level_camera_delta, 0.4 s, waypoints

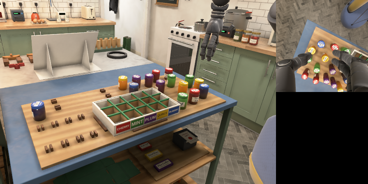R 372 271 1040, -2 100 0, -56 -1 -83, 64, tips 0 -44 177, 15 42 178, -15 43 178. Base. Camera 525, 2 43 90, 100 -5 0

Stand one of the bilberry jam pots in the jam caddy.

R507637505500514499501t500500500i500500500m500500500 B500500500
